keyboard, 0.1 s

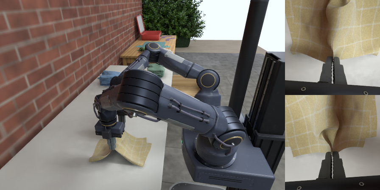R -118 567 767, -1 100 -8, -98 0 18, 2. L -148 566 617, 1 100 0, 98 -1 -21, 3. Base. Camera 1457, -1 46 89, 100 3 0

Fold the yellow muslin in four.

R> r9 L> r9
